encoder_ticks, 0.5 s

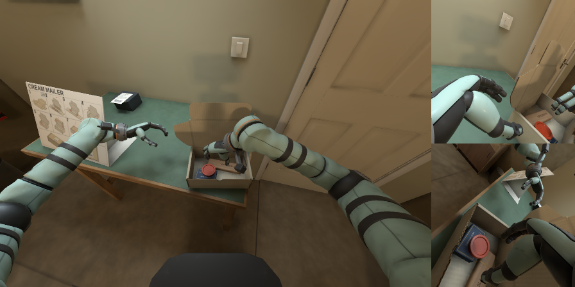R joints 58 34 -45 113 82 -92 32, 455 -4 124, 11 -5 -99, 39 92 -1, 62, tips 13 2 105, 18 77 105, 3 77 105. L joints 39 56 -24 82 145 -70 22, 531 213 159, -35 -84 -42, -92 38 0, 52, tips 12 -7 105, 18 -72 105, 3 -72 105. Torso joints 232. Base. Head 0 40. Camera 151 2 555, 67 0 -75, 0 -100 0
2706,2434,1542,3339,2976,1005,2412,62,13,2,105,18,77,105,3,77,105,2493,2687,1775,2978,3696,1252,2294,52,12,-7,105,18,-72,105,3,-72,105,232,0,0,2048,2048,2504

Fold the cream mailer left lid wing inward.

2573,2504,1603,3308,3121,1078,2103,53,13,7,105,18,72,106,3,72,105,2593,2617,1747,2825,3702,1195,2279,55,12,-5,105,18,-73,105,3,-73,105,232,0,0,2048,2047,2504
